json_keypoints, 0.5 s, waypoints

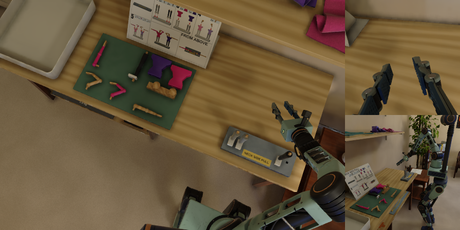R 585 -35 185, 66 40 -63, 52 -86 0, 40. Base. Camera 45 215 1481, 25 11 -96, 40 -92 0
{"arm": {"points": [505.6, -82.9, 260.8, 569.7, -8.9, 185.1, 600.8, -60.6, 185.0]}, "base": [0.0, 0.0, 0.000]}

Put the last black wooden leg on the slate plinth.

{"arm": {"points": [505.9, -82.6, 260.8, 570.0, -8.7, 185.1, 601.1, -60.4, 185.0]}, "base": [18.8, 65.2, -0.001]}
